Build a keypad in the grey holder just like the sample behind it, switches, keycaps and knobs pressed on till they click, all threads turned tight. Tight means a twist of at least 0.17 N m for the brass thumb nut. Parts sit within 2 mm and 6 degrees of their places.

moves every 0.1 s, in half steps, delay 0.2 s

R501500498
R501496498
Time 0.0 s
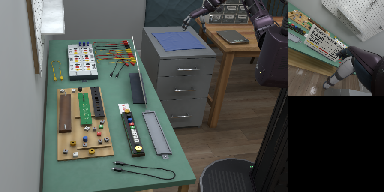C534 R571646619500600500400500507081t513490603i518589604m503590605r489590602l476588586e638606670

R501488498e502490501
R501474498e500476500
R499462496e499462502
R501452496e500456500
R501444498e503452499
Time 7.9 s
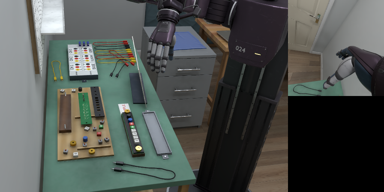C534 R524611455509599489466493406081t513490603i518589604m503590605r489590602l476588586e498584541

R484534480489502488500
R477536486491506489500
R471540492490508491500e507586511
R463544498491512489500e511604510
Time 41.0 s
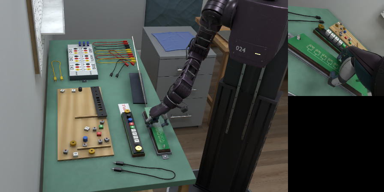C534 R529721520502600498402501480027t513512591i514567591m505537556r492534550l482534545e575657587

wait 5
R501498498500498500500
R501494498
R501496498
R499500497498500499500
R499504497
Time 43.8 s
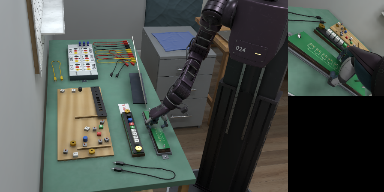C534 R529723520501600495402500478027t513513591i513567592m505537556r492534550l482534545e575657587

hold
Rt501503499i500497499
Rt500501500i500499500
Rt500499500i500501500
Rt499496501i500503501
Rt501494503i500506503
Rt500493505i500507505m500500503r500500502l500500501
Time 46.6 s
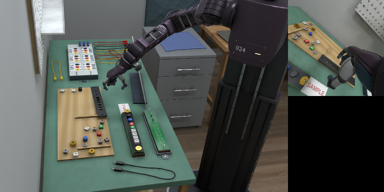C534 R479697554504600496402503478039t513504597i512575597m505537562r492534555l482532550e548631604

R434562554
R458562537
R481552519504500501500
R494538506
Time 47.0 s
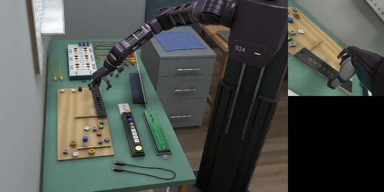C534 R462709567505600496403504478039t513504597i512575597m505537562r492534555l482532550e534627598

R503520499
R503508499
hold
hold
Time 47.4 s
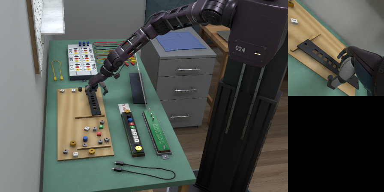C534 R459717570504600497403504478039t513504597i512575597m505537562r492534555l482532550e529631592

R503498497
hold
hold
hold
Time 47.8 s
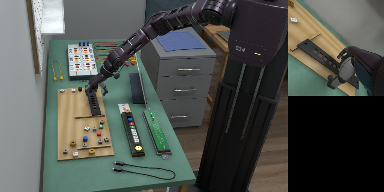C534 R459718570504600497403504478039t513504597i512575597m505537562r492534555l482532550e529631592

hold
hold
R503498497
hold
R503498497
R503498497
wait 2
R503484497t500503499i500498500
R503470497t500505500i501495500m500500499r500500499l501501498
R501462496t500503497i500498498m500500501r500500501l500501500
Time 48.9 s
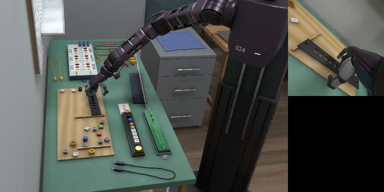C534 R459717570504600497403504478039t513504597i512575597m505537562r492534555l482532550e530631593

R503464499t500502500i500497499m500500499r500500499l500500499
R501476498t500502500i500498500m500500497r500500498l500500498
R501490496t500499500i500501500m500500501r500500501l500500501
R501498496t500501500i500498500m501500500r500501500l501500500
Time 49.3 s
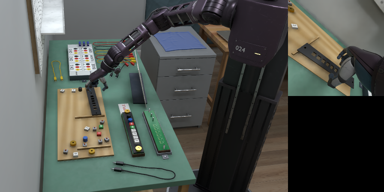C534 R460710570504600497403504478033t513508595i513571596m505537562r492533555l482533549e531627596

Ri500498499m500500499r500501499l500500499
Rr500500497
Rt500498500i500502500m500500501r500500501l500500501
Rt500501500i501500500m500500501r500500501l500500501
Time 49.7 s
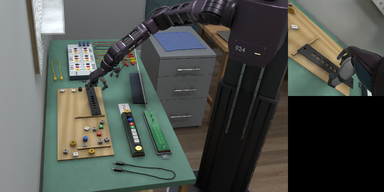C534 R459710570504600497403504478031t513509595i513569595m505537560r492534554l482533548e531626596

Rt500501499m500500499r500501499l500501499e480474498
Ri500498499m500500497r500500498l501500498e463456492
Rr500500498l501500498e460450489
Rm500500497r499500498l500500498e465460486
Rt500497500i500503500m500500504r500500503l500500503e468468483
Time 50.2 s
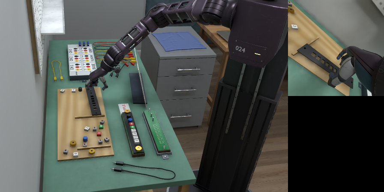C534 R459710570504600498403504478030t513510595i513569595m505537559r492535553l482533548e527622596

Rt500501500i500500499m500500503r500500502l500500502e475476486
Rt500501500m500500501r500501500l501500500e479480487
Rm500500497r500500498l500500498e481484487
Ri500499500r500500498e485488489
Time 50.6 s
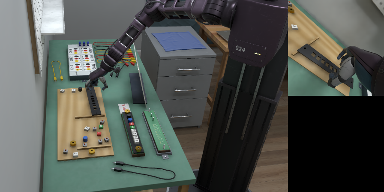C534 R459710570504600498403504478032t513509595i513569594m505536561r492534554l482533549e522616593

Rt500497500i500502500m500500503r500499503l500500503e487488489
Rt499500500i500499499m500500502r500500502l500500502
Rt500501500m500501500r500500499l500501500
Rt500501500m500500497l500500498
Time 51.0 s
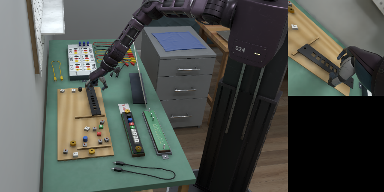C534 R459710570504600498403504478030t513510595i513568594m505536558r492534552l482533547e519613591

Rl500500498
Rm500500497r500500498l500500498
hold
R498500499r500501498l500501498
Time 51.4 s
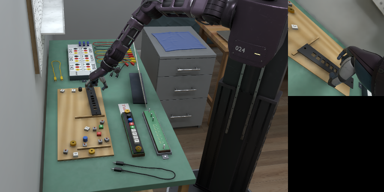C534 R459710570504600498403504478029t513510595i513567593m505536558r492534552l482533547e518612591

R487504508
R478510516
R475522517500494500500
R480530510500490500500
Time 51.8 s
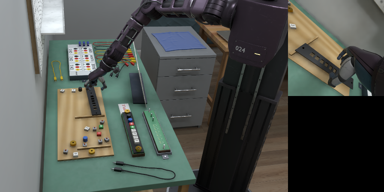C534 R458711571504600497403504478029t513510595i513567593m505537556r492535550l482534545e518613590

R491528503
R500520500
R504510499
hold
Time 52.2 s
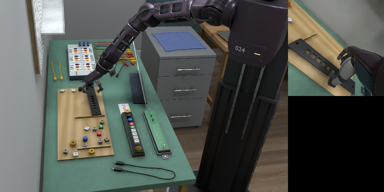C534 R454717573505600497404504473029t513510595i513567593m505537556r492535549l482534545e516620584

hold
hold
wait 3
R503510499
R503524499
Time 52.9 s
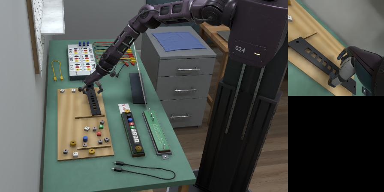C534 R454718573505600497404504474029t513510595i513567593m505537556r492535549l482534545e516621584

R503532499501500503500
R503534499
R503528499
R501518498
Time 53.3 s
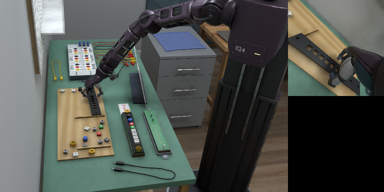C534 R454723573504600498404503474029t513510595i513567593m505537556r492535549l482534545e517626582

R503508499
hold
Rt500501500
hold
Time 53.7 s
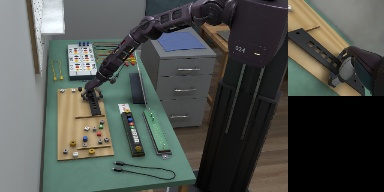C534 R454726573504600498404503474029t512510594i513567593m505537556r492535549l482534545e517632578

hold
Rt500503499i500497499
Rt501508499i501492498m500500499
Rt501511495i502489495m500501498r499501499l500500499
Rt501510495r499501498
Rt500510495i501491497m500501498l500501498
Rt501512496i502490498
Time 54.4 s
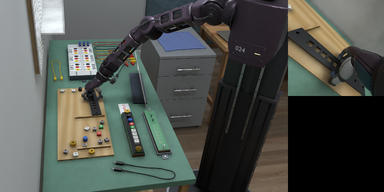C534 R454727573504600498404503474024t513514593i513564591m505537555r492535549l482534545e518632578

R503494499
R503490499
R501484498
R503480499t501510498i501488496
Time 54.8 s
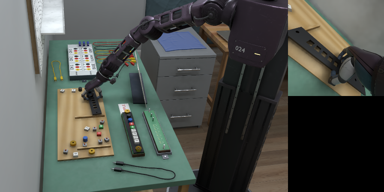C534 R454726573504600498404503474024t513515591i514564591m505538553r491536548l481535543e518632578

R503480499
hold
hold
hold
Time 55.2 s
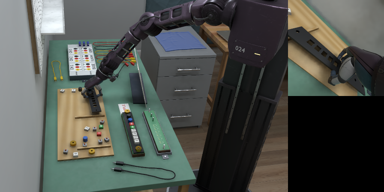C534 R454723574504600498404503474024t513515591i514564591m505538553r491536547l481535543e517628581

R503474497
R507448492
R516434472500502500500
R528434448
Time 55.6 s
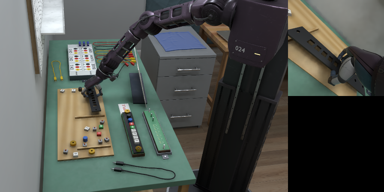C534 R454722573504600498404503474024t513515591i514564591m505538553r491536547l481535543e517626582

R537448420
R546472399501500503500
R550488386e504508501
R554496383e501522492
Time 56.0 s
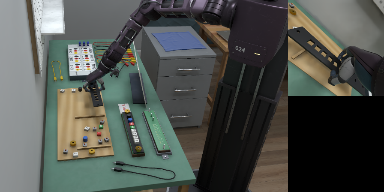C534 R458710564504600498403503475024t513515591i514564591m505538553r491536547l481535543e517613589

R564498390500502500500e503532491
R574500402e512542496
R591500423500502500500e522544503
R607500443e532544511
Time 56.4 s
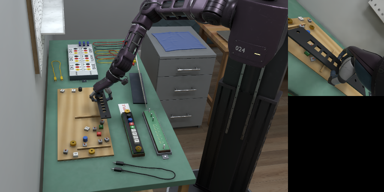C534 R470708542502600499403502475024t513515591i514564591m505538553r491536547l481535543e518617589

R619500457501502503500e541546516
R621500464
R618500468
R618502468500502500500
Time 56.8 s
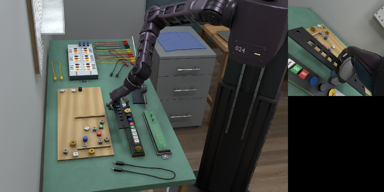C534 R491708529501600499403501477024t514515591i514564591m505538553r491536547l481535543e524626590

R606510472
R588520476e551554492
R556528485e535538490
R526532492e520524490
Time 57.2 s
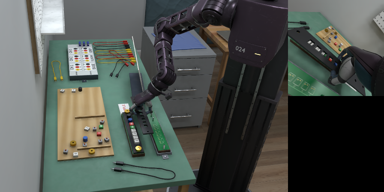C534 R514709524500600500402500478024t514515591i514564591m505538553r491536547l481535543e536639592

R505526497
hold
hold
hold
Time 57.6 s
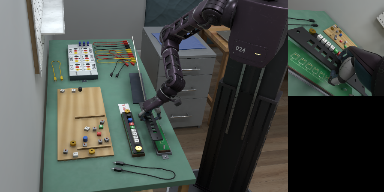C534 R521715522500600500402500478024t514515591i514564591m505538553r491536547l481535543e541645590

hold
hold
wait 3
R500500500t500510498i502488495r500500499
hold
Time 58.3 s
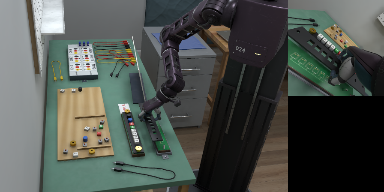C534 R521715522500600500402500478024t514515591i514564591m505538553r491536547l481535543e541645590

hold
R503500499502500501500
R511500497504500501500
R525500496508500503500
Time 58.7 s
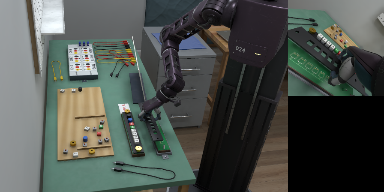C534 R521715522500600500402500478024t513514591i514563590m505538553r491536547l481535543e541644590

R534500494509500505500e534526494
R536504493509500503500e549532493
R527508494508500503500e546526496
R515512499e530516497
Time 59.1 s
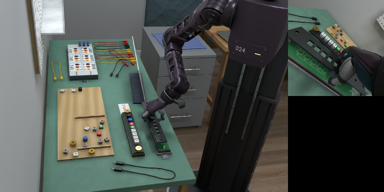C534 R526715522498600505402499478024t513514591i514563590m505538553r491536547l481535543e545647589

Re515506501
hold
hold
hold
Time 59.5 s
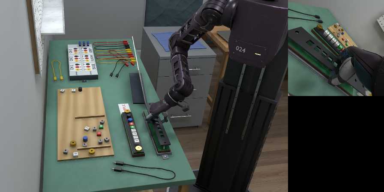C534 R529717522497600507403499478024t513514591i514563590m505538553r491536547l481535543e552652589

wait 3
R499502497499502496500e504502499
R499504496500504494500e509506499
R501506496e515508499
R501504498501500498500e517506499
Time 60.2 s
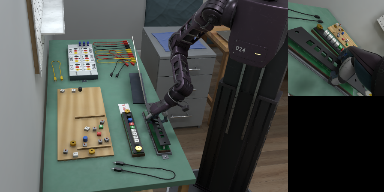C534 R529717522498600507402500478024t513514591i514563590m505538553r491536547l481535543e552652589

R500504500e519506500
R501506498e519506500
R499506497e520508498
R501504498500502500500e518506497
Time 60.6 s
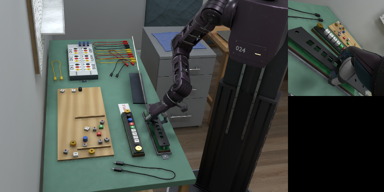C534 R529718522501600507402502479024t513514591i514563590m505538553r491536547l481535543e555653588

R503502499500500500500e511504499
R503502499
R503504499
R501504498
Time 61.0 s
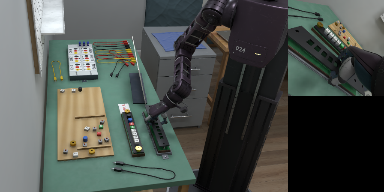C534 R529719522501600507402502480024t513514591i514563590m505538553r491536547l481535543e559654588

hold
hold
hold
hold
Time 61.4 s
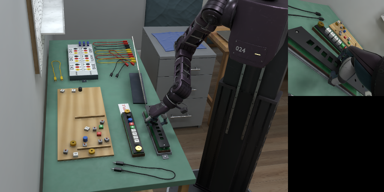C534 R529720522501600507402502479024t513514591i514563590m505538553r491536547l481535543e559655588

hold
hold
hold
R501500498499500502500
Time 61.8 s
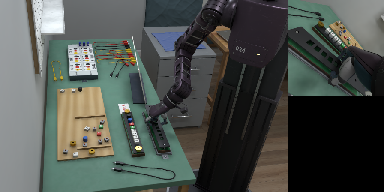C534 R529720522501600507402502479024t513514591i514563590m505538553r491536547l481535543e559655588

R500502500497500501500
R500506500496500501500
R500506500494500498500
R501504498
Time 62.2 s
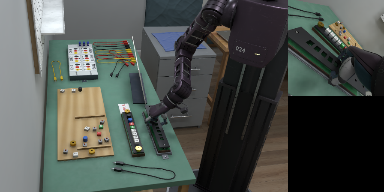C534 R529720522500600506402502479024t513514591i514563590m505538553r491536547l481535543e559655588

R499502497498500499500
R501502498
R503502499498502499500
R503504499
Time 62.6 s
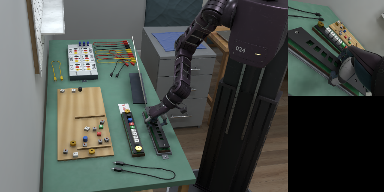C534 R529721522501600503402502479024t513514591i514563590m505538553r491536547l481535543e559654589

hold
hold
hold
hold
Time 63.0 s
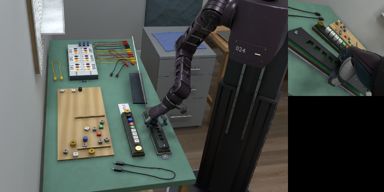C534 R529722522502600503402502480024t513514591i514563590m505538553r491536547l481535543e560654589

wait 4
R499504497498498499500
R499510497
R500512500498500499500
R501510498496500501500
hold
R499506497500500500500
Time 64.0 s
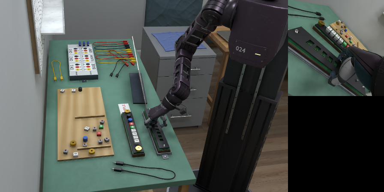C534 R529724522502600501402502479024t513514591i514562590m505538553r491536547l481535543e560654589

Rt502511499
hold
hold
Rt501505500i501494498
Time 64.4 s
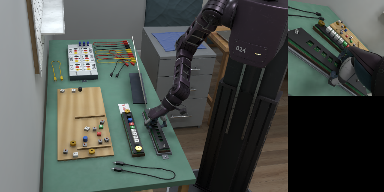C534 R529724522502600500402502479024t513514590i514563590m505538553r491536547l481535543e560654589

Rt499500500i500499500
Rt499498500i500502500
Rt498496500i499504500
Rt500491505i499509505m500499502r500500501l500500501
Rt501490506i499510507m500499505r500498505l501498504
Rt502490506i499507505m500498506r500499504l500499503
Rt502491505i500502502m500499506r500498504l501498505
